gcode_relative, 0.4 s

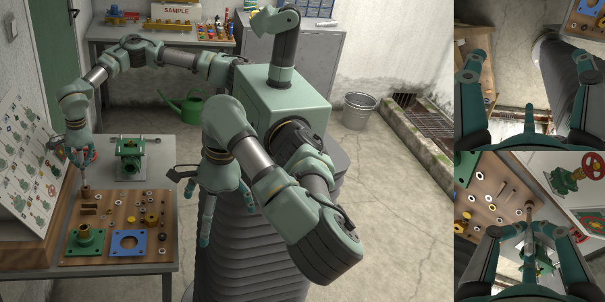R 563 -231 139, 0 0 -100, 4 -100 0, 6, tips 0 -12 146, 9 5 146, -9 5 146. L 278 299 365, 0 0 -100, 50 -87 0, 142, tips 0 82 147, 71 -41 147, -71 -41 147. Base. Camera 487 890 967, -29 -77 -57, -95 29 9

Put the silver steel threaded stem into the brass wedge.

T1 G91 G1 X-20.6 Y-17.8 Z14.9 A0.0 B0.1 C12.9 S0.0
